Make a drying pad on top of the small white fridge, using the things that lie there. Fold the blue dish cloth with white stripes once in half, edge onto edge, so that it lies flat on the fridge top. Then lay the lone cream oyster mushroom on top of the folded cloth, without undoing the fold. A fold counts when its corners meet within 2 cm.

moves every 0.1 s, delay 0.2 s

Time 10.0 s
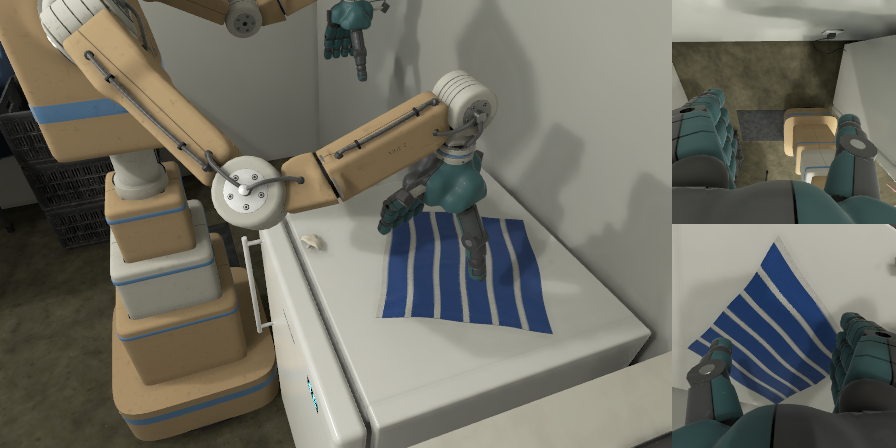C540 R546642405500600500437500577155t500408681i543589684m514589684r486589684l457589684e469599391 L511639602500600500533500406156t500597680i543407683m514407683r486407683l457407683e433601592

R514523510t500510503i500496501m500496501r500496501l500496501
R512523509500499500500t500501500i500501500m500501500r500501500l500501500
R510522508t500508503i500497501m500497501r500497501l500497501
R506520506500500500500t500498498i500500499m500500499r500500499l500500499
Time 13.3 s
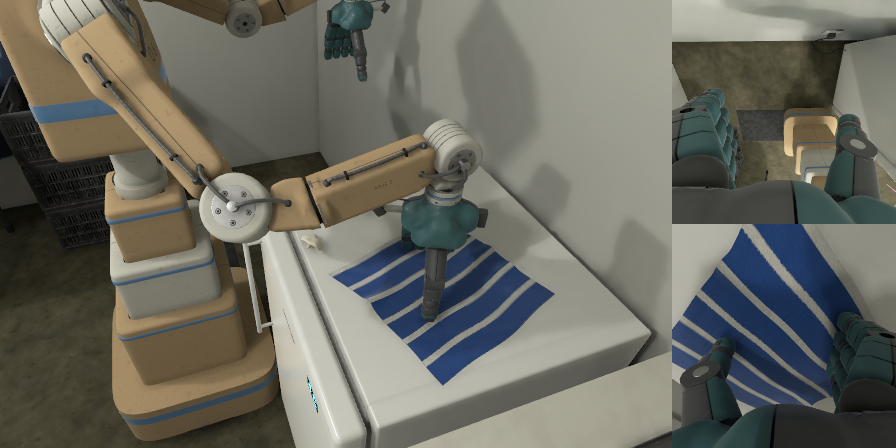C540 R544659401501600500515500599147t500412681i543585683m514585683r486585683l457585683e463606390 L511639602500600500533500406156t500597680i543407683m514407683r486407683l457407683e433601591

R500475503t500499500
R500477503t500498499
R500488503500500501500
hold
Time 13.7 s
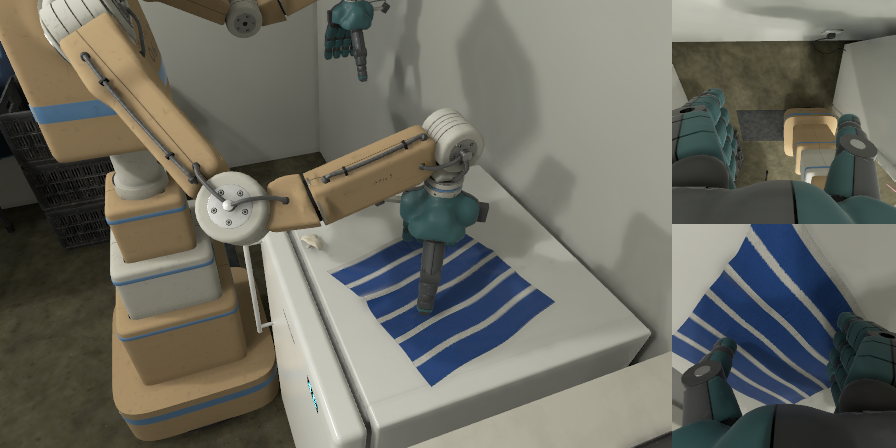C540 R543652400501600501520499598146t500414681i543585683m514585683r486585683l457585683e463603388 L511639602500600500533500406156t500597680i543407683m514407683r486407683l457407683e433601592

R500501502
hold
hold
R500501502i500499500m500499500r500499500l500499500
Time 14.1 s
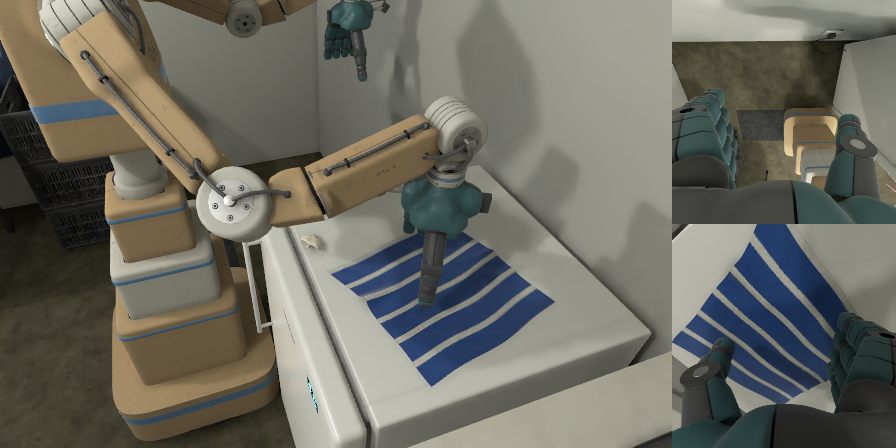C540 R543649400500600501520499598148t500412680i543585683m514585683r486585683l457585683e464601387 L511639602500600500533500406156t500597680i543407683m514407683r486407683l457407683e433601592

R500501499500497500500t500506500i500493500m500493500r500493500l500493500
R500501496500494500500t500512500i500488500m500488500r500488500l500488500
R500501495500493500500t500512500i500488500m500488500r500488500l500488500
R500501494500492500500t500511500i500488500m500488500r500488500l500488500
